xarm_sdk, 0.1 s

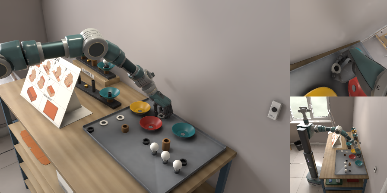R 27 -835 19, 0 0 -100, -68 -73 1, 33, tips 15 18 125, 24 65 126, 6 66 126, -10 40 66, -21 39 60. Base. Camera -910 -245 787, 76 -40 -52, -44 -90 3
arm.set_servo_cartesian([26.7, -835.3, 19.1, 179.7, -0.1, -42.8])
arm.set_gripper_position(292)
arm.move_thumb(14.8, 17.5, 125.0)
arm.move_index(24.2, 65.0, 126.0)
arm.move_middle(6.3, 65.9, 125.5)
arm.move_ring(-9.9, 40.1, 66.0)
arm.move_little(-21.0, 39.4, 59.5)
base.move(0.0, 0.0, 0.0)

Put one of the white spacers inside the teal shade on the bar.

arm.set_servo_cartesian([26.5, -834.3, 16.0, 179.5, 0.1, -42.8])
arm.set_gripper_position(159)
arm.move_thumb(15.8, 26.5, 124.0)
arm.move_index(23.2, 63.0, 125.0)
arm.move_middle(6.3, 64.9, 124.5)
arm.move_ring(-9.9, 40.1, 64.0)
arm.move_little(-21.1, 39.4, 59.2)
base.move(-0.1, -0.1, 0.0)
